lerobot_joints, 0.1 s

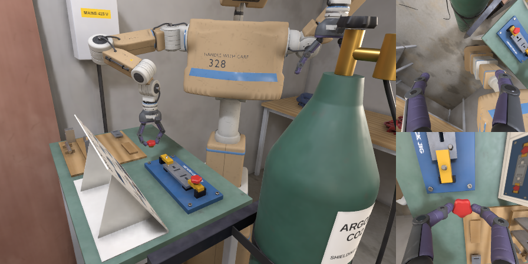R joints 79 55 -111 135 -72 -26 -141, 221 -312 106, 1 0 -100, 62 -78 0, 33, tips 0 -24 145, 0 25 146. L joints -17 146 48 119 -69 52 -107, 295 284 455, 0 0 -100, 0 -100 0, 126, tips 0 75 146, 0 -74 147. Torso joints 665. Base. Camera 1123 41 560, -91 -15 -39, -18 98 4
{"right_j1.pos": 78.9, "right_j2.pos": 54.8, "right_j3.pos": -110.7, "right_j4.pos": 134.9, "right_j5.pos": -72.3, "right_j6.pos": -25.8, "right_j7.pos": -141.5, "right_grip.pos": 26, "right_thumb_x.pos": 0.0, "right_thumb_y.pos": -24.4, "right_thumb_z.pos": 145.5, "right_index_x.pos": 0.0, "right_index_y.pos": 24.9, "right_index_z.pos": 146.0, "left_j1.pos": -17.2, "left_j2.pos": 146.3, "left_j3.pos": 48.0, "left_j4.pos": 119.4, "left_j5.pos": -69.0, "left_j6.pos": 51.9, "left_j7.pos": -106.8, "left_grip.pos": 100, "left_thumb_x.pos": 0.0, "left_thumb_y.pos": 74.5, "left_thumb_z.pos": 146.0, "left_index_x.pos": 0.0, "left_index_y.pos": -74.0, "left_index_z.pos": 146.6, "t1.pos": 665.3, "forward.pos": 0.0, "left.pos": 0.0, "turn_left.pos": 0.0}

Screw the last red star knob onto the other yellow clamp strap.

{"right_j1.pos": 84.3, "right_j2.pos": 41.3, "right_j3.pos": -114.4, "right_j4.pos": 132.5, "right_j5.pos": -71.2, "right_j6.pos": -22.5, "right_j7.pos": -143.7, "right_grip.pos": 14, "right_thumb_x.pos": 0.0, "right_thumb_y.pos": -11.1, "right_thumb_z.pos": 141.3, "right_index_x.pos": 0.0, "right_index_y.pos": 5.3, "right_index_z.pos": 139.7, "left_j1.pos": -17.1, "left_j2.pos": 146.2, "left_j3.pos": 48.0, "left_j4.pos": 119.4, "left_j5.pos": -69.1, "left_j6.pos": 52.0, "left_j7.pos": -106.9, "left_grip.pos": 100, "left_thumb_x.pos": 0.0, "left_thumb_y.pos": 74.5, "left_thumb_z.pos": 146.0, "left_index_x.pos": 0.0, "left_index_y.pos": -74.0, "left_index_z.pos": 146.6, "t1.pos": 664.8, "forward.pos": 0.0, "left.pos": -0.1, "turn_left.pos": 0.0}
